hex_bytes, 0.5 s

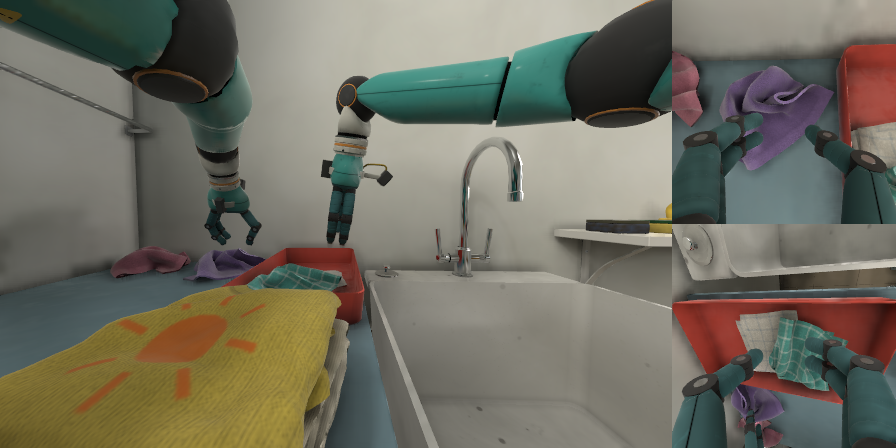R 3 36 448, -14 96 26, -4 26 -97, 46, tips 0 -32 146, 12 31 146, -12 31 147. L -251 64 564, -9 84 53, 99 12 -3, 46, tips 0 32 145, 12 -31 146, -12 -31 146. Base. Head -3 3. Camera 161, 0 5 100, 100 0 0

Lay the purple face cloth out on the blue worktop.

800800800800800800A308008008008008008008008008007768409E7800800800A2C800800800800800800800800800800800800800800
